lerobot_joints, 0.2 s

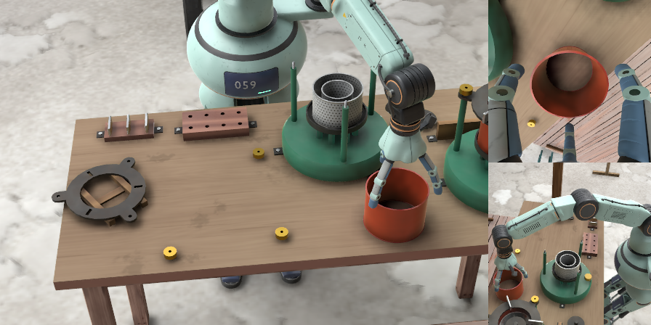R joints -24 55 51 -4 67 16, 599 271 115, 0 -1 -100, 99 16 0, 142, tips 0 -82 146, 71 41 147, -71 41 147. Torso joints 278. Base. Camera 1838 -93 1289, -75 2 -66, 8 100 -5
{"j1.pos": -24.0, "j2.pos": 54.9, "j3.pos": 51.1, "j4.pos": -3.8, "j5.pos": 67.1, "j6.pos": 15.9, "grip.pos": 100, "thumb_x.pos": 0.0, "thumb_y.pos": -82.3, "thumb_z.pos": 146.2, "index_x.pos": 71.5, "index_y.pos": 41.2, "index_z.pos": 146.8, "middle_x.pos": -71.0, "middle_y.pos": 40.8, "middle_z.pos": 146.8, "t1.pos": 278.3, "forward.pos": 0.0, "left.pos": 0.0, "turn_left.pos": 0.0}

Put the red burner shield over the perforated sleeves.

{"j1.pos": -23.9, "j2.pos": 56.3, "j3.pos": 51.9, "j4.pos": -3.9, "j5.pos": 64.8, "j6.pos": 15.9, "grip.pos": 100, "thumb_x.pos": 0.0, "thumb_y.pos": -82.3, "thumb_z.pos": 146.3, "index_x.pos": 71.3, "index_y.pos": 41.2, "index_z.pos": 146.9, "middle_x.pos": -71.1, "middle_y.pos": 40.8, "middle_z.pos": 146.7, "t1.pos": 278.3, "forward.pos": 0.0, "left.pos": 0.0, "turn_left.pos": 0.0}
